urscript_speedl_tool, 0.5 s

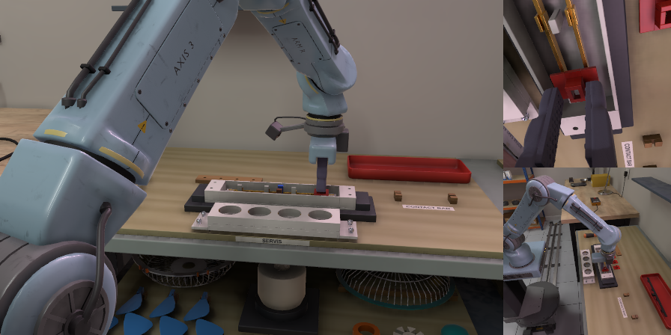R 124 300 821, 0 100 0, 16 0 99, 20. Base. Camera 367, 0 32 95, 100 1 0

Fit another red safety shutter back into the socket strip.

speedl(in_tool([0.054, 0.134, 0.013, 0.00, 0.00, 0.00]), a=5)
rq_move(186)
set_base([0.000, 0.000, 0.000])
